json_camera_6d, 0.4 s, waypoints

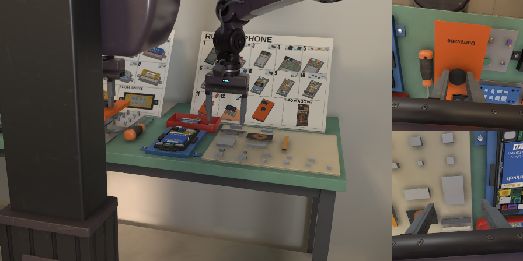R 80 -35 1250, -3 95 31, -97 -10 23, 80. L -253 -79 1270, -2 95 32, -97 -10 22, 28. Base. Camera 1283, 2 -95 -31
{"right": {"position": [0.080, -0.035, 1.250], "rotation": [-0.246, 0.296, -0.923, -0.969, -0.102, 0.225], "gripper": 0.080}, "left": {"position": [-0.253, -0.079, 1.270], "rotation": [-0.241, 0.303, -0.922, -0.970, -0.099, 0.221], "gripper": 0.028}, "base": [0.000, 0.000, 0.000]}

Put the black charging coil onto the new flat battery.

{"right": {"position": [0.181, -0.036, 1.276], "rotation": [-0.246, 0.298, -0.922, -0.969, -0.100, 0.226], "gripper": 0.080}, "left": {"position": [-0.253, -0.080, 1.270], "rotation": [-0.241, 0.303, -0.922, -0.970, -0.099, 0.221], "gripper": 0.000}, "base": [0.000, 0.000, 0.000]}
